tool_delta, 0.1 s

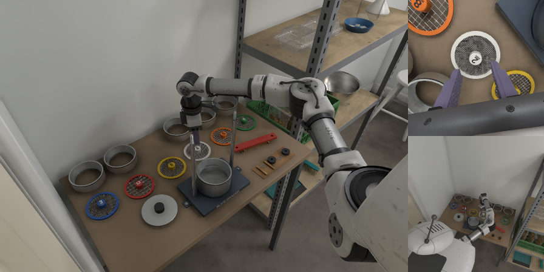R -40 726 779, 7 100 -1, 13 -2 -99, 46. Base. Camera 809, -1 68 73, 100 2 0

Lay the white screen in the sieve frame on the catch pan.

R499497520501500501500 B500500500
